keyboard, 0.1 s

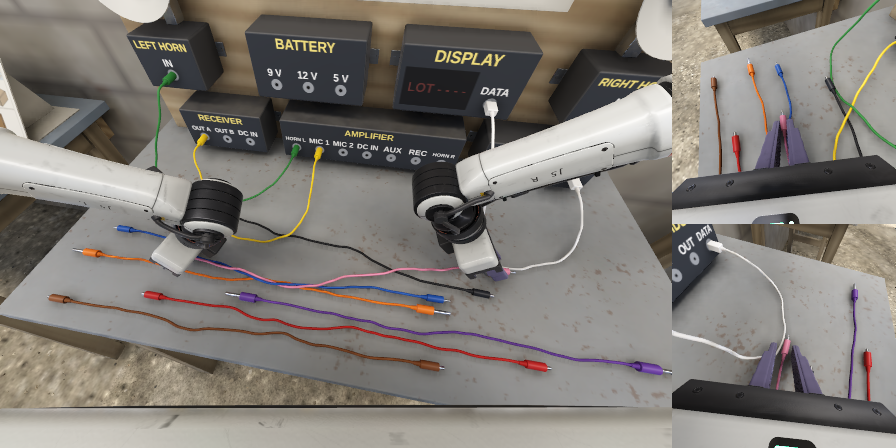R 297 459 242, 64 77 0, -1 0 -100, 27. L -305 463 278, -60 77 23, 36 0 93, 11. Base. Head 0 54. Camera 480, 0 80 59, 100 0 0

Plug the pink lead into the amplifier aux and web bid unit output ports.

R> a1 r8 s1 L> x11
